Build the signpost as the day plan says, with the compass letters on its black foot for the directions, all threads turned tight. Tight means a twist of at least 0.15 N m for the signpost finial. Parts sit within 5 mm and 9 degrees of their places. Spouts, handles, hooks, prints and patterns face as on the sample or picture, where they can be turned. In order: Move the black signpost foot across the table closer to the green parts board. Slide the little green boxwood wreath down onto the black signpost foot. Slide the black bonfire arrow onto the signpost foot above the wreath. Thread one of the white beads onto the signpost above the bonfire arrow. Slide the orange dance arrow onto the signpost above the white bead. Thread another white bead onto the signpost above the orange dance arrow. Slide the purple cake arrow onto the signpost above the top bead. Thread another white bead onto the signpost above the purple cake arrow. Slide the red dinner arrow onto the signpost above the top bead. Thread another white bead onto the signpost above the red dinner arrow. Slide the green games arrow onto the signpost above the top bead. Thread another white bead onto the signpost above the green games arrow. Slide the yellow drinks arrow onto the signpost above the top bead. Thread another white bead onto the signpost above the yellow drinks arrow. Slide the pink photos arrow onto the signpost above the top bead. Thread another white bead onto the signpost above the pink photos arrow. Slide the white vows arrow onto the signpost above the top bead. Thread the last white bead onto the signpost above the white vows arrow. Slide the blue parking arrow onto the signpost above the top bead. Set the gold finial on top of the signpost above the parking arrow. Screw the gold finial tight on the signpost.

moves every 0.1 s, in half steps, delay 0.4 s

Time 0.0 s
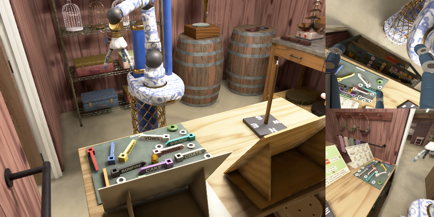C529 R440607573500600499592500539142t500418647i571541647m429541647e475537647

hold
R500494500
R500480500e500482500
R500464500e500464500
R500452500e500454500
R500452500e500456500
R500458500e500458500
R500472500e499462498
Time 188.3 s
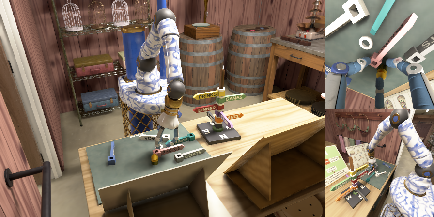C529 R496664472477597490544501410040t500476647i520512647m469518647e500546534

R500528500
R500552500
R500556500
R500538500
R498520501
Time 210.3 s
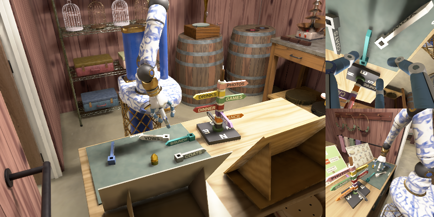C529 R496657502530596501491502600064t500446647i522513646m466520647e495534549

hold
R502498499500500500500
hold
hold
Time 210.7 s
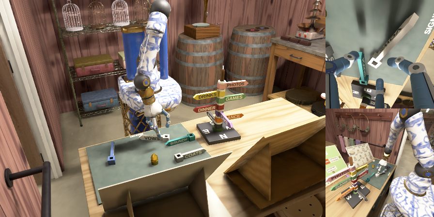C529 R491665501527596496506502600064t500446647i522513646m466520647e496537544

Rt500511500
Rt500523501
Rt500522500
Rt500519499
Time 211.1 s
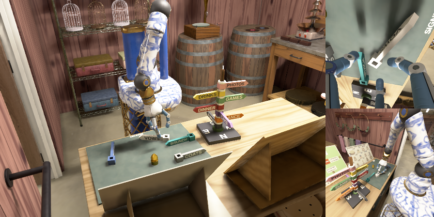C529 R491665501526596496506502600064t500446647i522513646m466520647e496537544

hold
hold
Rt500502500
hold
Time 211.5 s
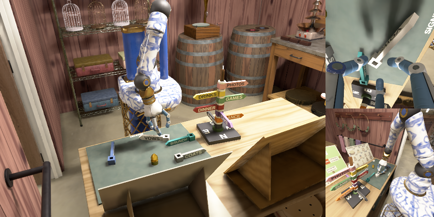C529 R491665501526596496506502600048t500470647i522513646m466520647e496537544

hold
R498528501
R498552501
R500554500e513534456
R500536500
R500520500
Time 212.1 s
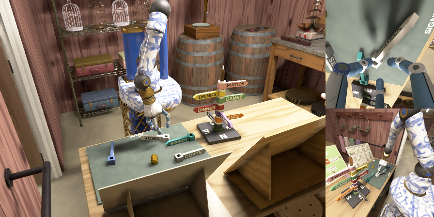C529 R491665501527596496506503600044t500475647i522513646m466520647e496538542

hold
R500500500
hold
Rt500505501i496498501m506497500
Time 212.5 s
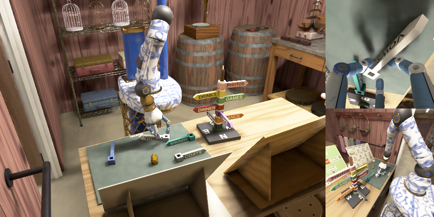C529 R491675501526596496506502600044t500475647i522513646m466520647e498544535

hold
Rt500505501m505497500
Rt500505501i496497500m505497500
Rt500506501i495497500m504497500
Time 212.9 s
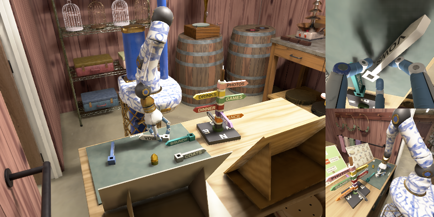C529 R491675501527596496506502600044t500476647i522513646m466520647e498544535

Rt500507499i495497499
Rt500509498i494497499m503498500
Rt500511496i494495498m505497499
Rt500511496i494494497m506495498
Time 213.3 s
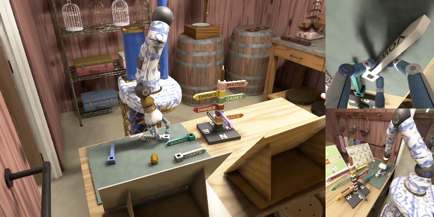C529 R491675501527596496506502600031t500482648i518510648m473516647e498544535

Rt500513494i494491496m507493497
Rt500513493i495490496m506491497
Rt500514492m505490497
hold
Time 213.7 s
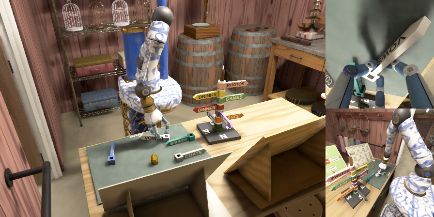C529 R491675501527596496506502600026t500486649i514511648m474517647e498544535

R500496500
R500474500
R500448500500498500500
R506420501500486500500
R511400501500470500500
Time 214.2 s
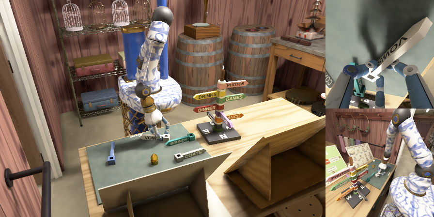C529 R491675501526596496506502600025t500487648i514511648m474516647e498544535

R518392500500456500500
R526388500503450500500
R534390500503446500500
R540392501501446502500
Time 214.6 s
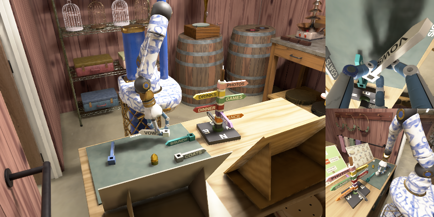C529 R492663501527596498499503600025t500487648i514511648m474515647e496535547

R545396502500446500500
R554398502502446499500
R559402503502446499500
R565404503502446499500
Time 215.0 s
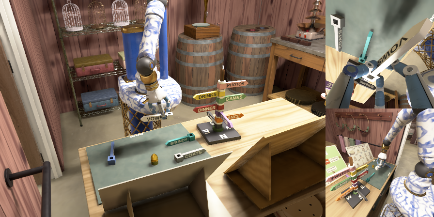C529 R498640501526596507464503593025t500487648i514511648m474515647e490528561

R571408504502444499500
R576410504502444499500
R581416503500446500500
R585422505500446500500
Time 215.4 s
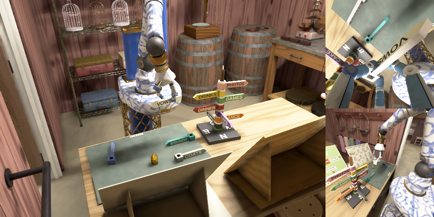C529 R508619502521597515432503574025t500487648i514511648m474515647e487526567

R590428506502446499500
R596434506502446499500
R602442507502446499500
R607452507502446499500
